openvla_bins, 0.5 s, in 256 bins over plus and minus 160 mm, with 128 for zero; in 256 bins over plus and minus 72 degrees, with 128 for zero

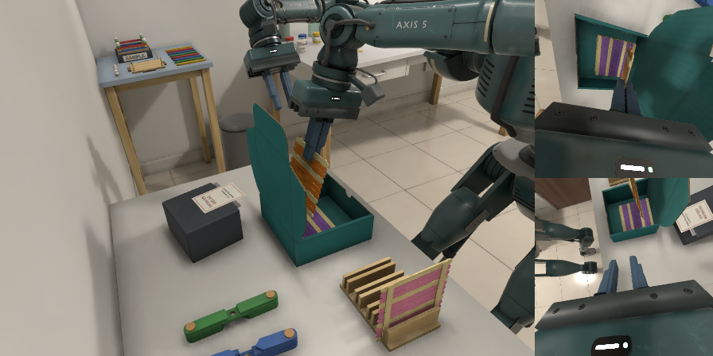R 37 -164 801, 28 96 -3, -92 26 -29, 22. L 78 -44 645, -19 87 45, -90 3 -43, 1. Base. Camera 494, -7 -83 -55

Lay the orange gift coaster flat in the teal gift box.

128 128 128 128 128 128 50 126 153 142 122 120 140 0 128 128 128
